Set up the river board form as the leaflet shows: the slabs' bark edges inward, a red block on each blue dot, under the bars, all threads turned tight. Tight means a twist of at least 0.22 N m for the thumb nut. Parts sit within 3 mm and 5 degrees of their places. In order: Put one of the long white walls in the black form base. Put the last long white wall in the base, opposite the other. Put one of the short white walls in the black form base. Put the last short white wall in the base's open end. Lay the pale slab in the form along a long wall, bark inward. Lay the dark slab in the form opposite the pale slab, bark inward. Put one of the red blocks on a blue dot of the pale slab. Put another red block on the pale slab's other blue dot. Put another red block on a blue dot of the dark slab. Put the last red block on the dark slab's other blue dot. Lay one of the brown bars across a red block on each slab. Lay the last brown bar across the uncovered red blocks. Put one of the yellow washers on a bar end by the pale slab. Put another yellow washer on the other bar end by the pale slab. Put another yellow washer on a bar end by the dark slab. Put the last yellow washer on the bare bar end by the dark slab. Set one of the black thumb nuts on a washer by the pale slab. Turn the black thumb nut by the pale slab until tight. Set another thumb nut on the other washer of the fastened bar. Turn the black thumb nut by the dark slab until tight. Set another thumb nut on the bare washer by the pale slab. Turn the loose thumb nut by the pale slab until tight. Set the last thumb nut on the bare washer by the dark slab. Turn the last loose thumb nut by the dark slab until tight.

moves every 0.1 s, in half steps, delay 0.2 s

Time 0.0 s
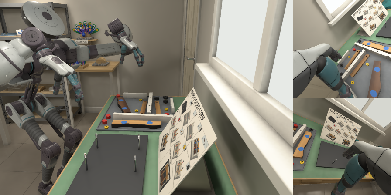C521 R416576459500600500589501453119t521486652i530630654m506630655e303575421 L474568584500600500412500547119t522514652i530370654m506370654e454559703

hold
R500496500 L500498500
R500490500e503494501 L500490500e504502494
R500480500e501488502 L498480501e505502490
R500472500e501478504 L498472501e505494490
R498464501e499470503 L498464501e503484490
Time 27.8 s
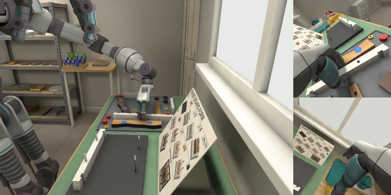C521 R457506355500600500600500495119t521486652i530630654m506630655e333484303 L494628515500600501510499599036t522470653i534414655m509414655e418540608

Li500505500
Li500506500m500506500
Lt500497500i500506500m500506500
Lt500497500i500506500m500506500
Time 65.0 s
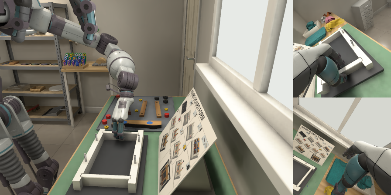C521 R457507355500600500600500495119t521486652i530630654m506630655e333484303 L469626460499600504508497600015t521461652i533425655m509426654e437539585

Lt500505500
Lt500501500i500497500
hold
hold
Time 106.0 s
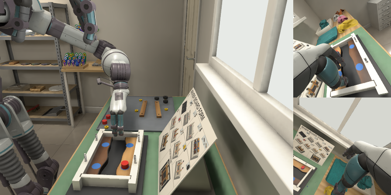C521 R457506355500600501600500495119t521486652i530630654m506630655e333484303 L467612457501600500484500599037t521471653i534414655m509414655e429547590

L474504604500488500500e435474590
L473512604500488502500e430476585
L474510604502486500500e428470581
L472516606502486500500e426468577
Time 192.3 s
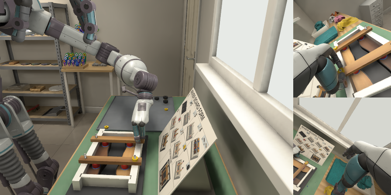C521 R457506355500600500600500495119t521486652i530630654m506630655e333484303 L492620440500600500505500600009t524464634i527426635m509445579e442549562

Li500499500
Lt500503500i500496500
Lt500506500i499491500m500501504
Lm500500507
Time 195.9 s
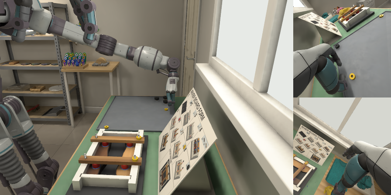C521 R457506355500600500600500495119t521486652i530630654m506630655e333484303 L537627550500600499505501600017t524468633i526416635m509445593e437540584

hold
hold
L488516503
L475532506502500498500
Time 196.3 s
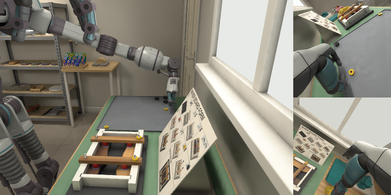C521 R457506355500600500600500495119t521486652i530630654m506630655e333484303 L537627551500600500505500600017t524468633i526416635m509445593e438540583

L473540506
L482534505
L490530501
L496526500
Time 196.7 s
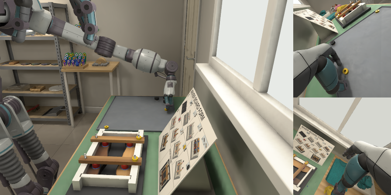C521 R457506355500600500600500495119t521486652i530630654m506630655e333484303 L532634552501600501505499600017t524468633i526416635m509445593e434544587

L500514498
L500510498
Le504494498
L500504502502498500500t500496500i500503501
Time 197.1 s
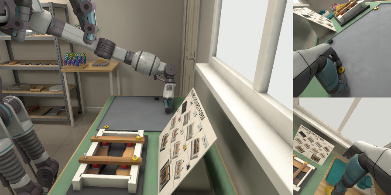C521 R457506355500600500600500495119t521486652i530630654m506630655e333484303 L532638552501600501505499600017t524468633i526416635m509445593e434545585

Lt500495500i500504501
hold
Li500505500
Lt500499500i501505500
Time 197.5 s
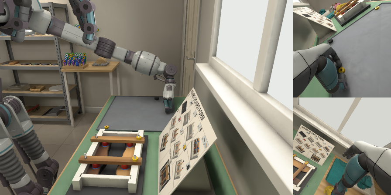C521 R456507355500600500600500495119t521486652i530630654m506630655e333484303 L532638551500600501504499600011t524463633i526419635m509445593e434544585

Lt500499500i501505500
Lt500498500i501504501
Lt500497500i500504501
Lt500501499i499500500
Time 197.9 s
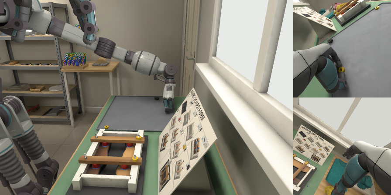C521 R457507355500600500600500495119t521486652i530630654m506630655e333484303 L532638552500600501504499600007t524462634i527423635m509445593e434544585

Lt500499499i500502499m500500499
Lt500497498i500503498m500501496
Li501504498
Lt501496499i501504499m500500496
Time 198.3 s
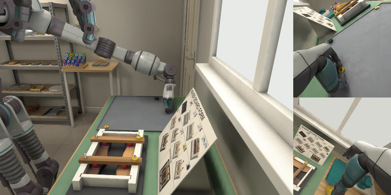C521 R457507355500600500600500495119t521486652i530630654m506630655e333484303 L532638552500600501504499600006t524461633i527424634m509446590e434544585

Lm500500496
Lm500500496
Lt500496499i500504499m500500496
Lm500500496
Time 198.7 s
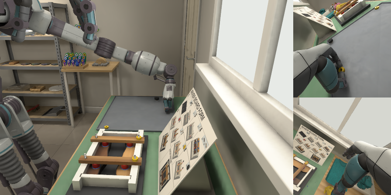C521 R457506355500600500600500495119t521486652i530630654m506630655e333484303 L532638552501600502504498600005t524461633i527424634m509446585e434544585

L500500500m500500496
L500498500
L500492500i501505499m500499497
L500486500
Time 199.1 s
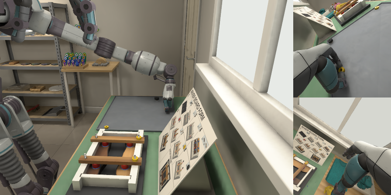C521 R457507355500600500600500495119t521486652i530630654m506630655e333484303 L532638552500600502504498600005t524461633i527425635m509446581e434544586

L497484492
L487486479
L475486462
L464482445
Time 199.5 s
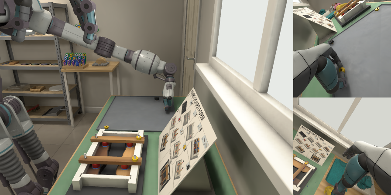C521 R457506355500600500600500495119t521486652i530630654m506630655e333484303 L530635549501600502504498600006t524461633i527425635m509445579e432543589

L455480429
L448476416e476498532
L444474408e480494529
L443476404e484496521
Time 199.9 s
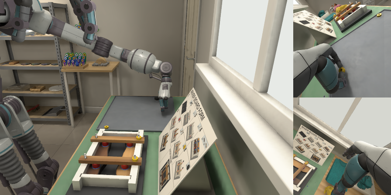C521 R457506355500600500600500495119t521486652i530630654m506630655e333484303 L521631536501600502504498600006t524461633i527425635m509445579e427544596

L439480403498502502500e489502513
L441478404e493502508
L443478406e496502504
L441480406e500502498
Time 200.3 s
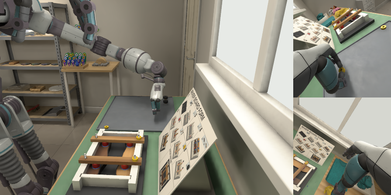C521 R457506355500600500600501495119t521486652i530630654m506630655e333484303 L507625512501600502505498600006t524461633i527425635m509445579e424543600

L441480404e503504492
L441480404e507504488
L441482404e509506483
L441482404e514508479
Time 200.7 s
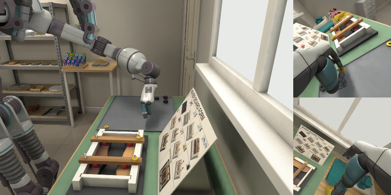C521 R457506355500600500600501495119t521486652i530630654m506630655e333484303 L495621492501600502505498600006t524461633i527425635m509445579e425543598

L441482404e516508473
L441484404498500502500e516512469
L441484402e519512463
L441486404
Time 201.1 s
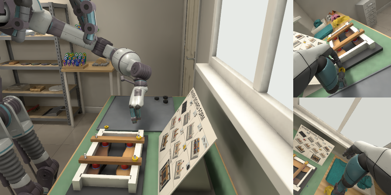C521 R457506355500600500600501495119t521486652i530630654m506630655e333484303 L484618474500600501505499600006t524461633i527425635m509445579e429545592

L441486404
L441486404
L439490403
L439490403
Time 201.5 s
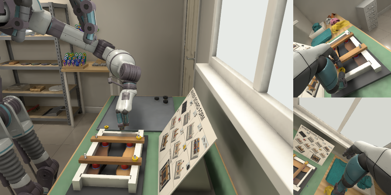C521 R457506355499600500600501495119t521486652i530630654m506630655e333484303 L469615451500600501505499600006t524461633i527425635m509445579e433548582

L441492404498500500500e521518435
L441492402
L441494406
L442496410
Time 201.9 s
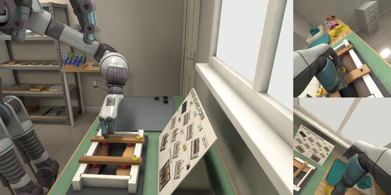C521 R457506355499600500600501495119t521486652i530630654m506630655e333484303 L456613430500600501505499600006t524461633i527425635m509445579e438553568

L450496418
L457498429
L466502447
L476508464
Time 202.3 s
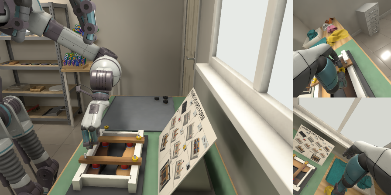C521 R457506355500600500600501495119t521486652i530630654m506630655e333484303 L447612415500600501505499600006t524461633i527425635m509445579e439557553

L487508479
L493506489
L498502496498500500500
hold
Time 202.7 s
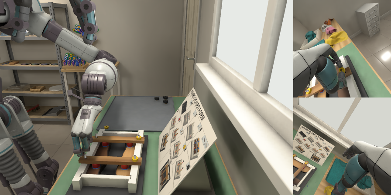C521 R457506355500600500600500495119t521486652i530630654m506630655e333484303 L443614409500600500505500600006t524461633i527425635m509445579e439560548

hold
hold
L504502496
L507504492
L504506494
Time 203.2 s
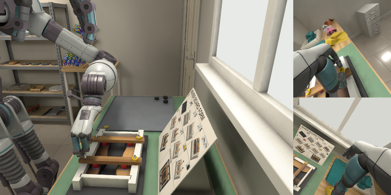C521 R457506355500600500600500495119t521486652i530630654m506630655e333484303 L444614409500600500505500600006t524461633i527425635m509445579e439560548

L502506498
L502508498
L502508496
L500512498
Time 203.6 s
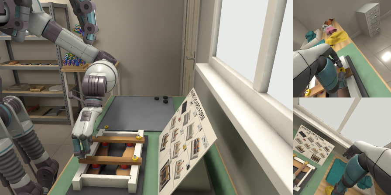C521 R457506355500600500600500495119t521486652i530630654m506630655e333484303 L445615408500600500505500600006t524461633i527425635m509445579e439560547

L500516500
L500516500
L500514500
L498512500
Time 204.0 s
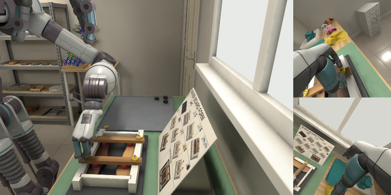C521 R457507355500600500600500495119t521486652i530630654m506630655e333484303 L445618408500600500505500600006t524461633i527425635m509445579e438562547

L500512500
hold
L500502500
hold
